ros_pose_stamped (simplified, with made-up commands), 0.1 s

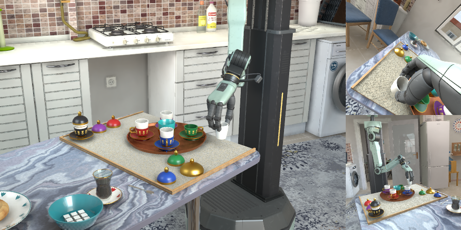R 400 319 95, 1 0 -100, 97 24 1, 44, tips 19 24 149, 31 87 150, 8 88 150, -13 51 68. Base. Camera 1379 1518 671, -50 -80 -33, -85 53 0
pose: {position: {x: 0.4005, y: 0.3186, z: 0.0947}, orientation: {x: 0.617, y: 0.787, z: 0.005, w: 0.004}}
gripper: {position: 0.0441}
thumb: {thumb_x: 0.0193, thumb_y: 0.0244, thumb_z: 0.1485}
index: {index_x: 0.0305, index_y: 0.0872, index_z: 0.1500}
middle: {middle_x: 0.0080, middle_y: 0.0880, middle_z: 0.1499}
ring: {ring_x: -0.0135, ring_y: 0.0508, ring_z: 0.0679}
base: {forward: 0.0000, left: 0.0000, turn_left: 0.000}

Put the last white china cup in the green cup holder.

pose: {position: {x: 0.4054, y: 0.3096, z: 0.1098}, orientation: {x: 0.617, y: 0.787, z: 0.005, w: 0.004}}
gripper: {position: 0.0293}
thumb: {thumb_x: 0.0198, thumb_y: 0.0345, thumb_z: 0.1475}
index: {index_x: 0.0306, index_y: 0.0819, index_z: 0.1498}
middle: {middle_x: 0.0079, middle_y: 0.0828, middle_z: 0.1488}
ring: {ring_x: -0.0135, ring_y: 0.0508, ring_z: 0.0677}
base: {forward: 0.0001, left: 0.0000, turn_left: 0.000}
